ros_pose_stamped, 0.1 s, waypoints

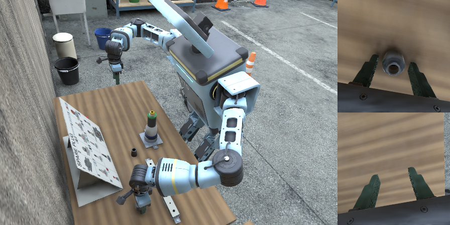R 411 -339 166, 0 -1 -100, -1 -100 1, 52. L 520 376 26, 0 0 -100, 0 -100 0, 55. Base. Camera 669 788 954, -37 -64 -67, -90 43 8
right_pose: {position: {x: 0.4106, y: -0.3388, z: 0.1662}, orientation: {x: 1.000, y: -0.007, z: -0.002, w: 0.005}}
right_gripper: {position: 0.0522}
left_pose: {position: {x: 0.5201, y: 0.3759, z: 0.0264}, orientation: {x: 1.000, y: 0.000, z: 0.002, w: 0.000}}
left_gripper: {position: 0.0551}
base: {forward: 0.0000, left: 0.0000, turn_left: 0.000}

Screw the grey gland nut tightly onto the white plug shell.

right_pose: {position: {x: 0.4107, y: -0.3381, z: 0.1662}, orientation: {x: 1.000, y: -0.002, z: 0.000, w: 0.005}}
left_pose: {position: {x: 0.5201, y: 0.3759, z: 0.0214}, orientation: {x: 1.000, y: 0.004, z: 0.003, w: -0.001}}
left_gripper: {position: 0.0451}
base: {forward: -0.0004, left: 0.0003, turn_left: 0.000}
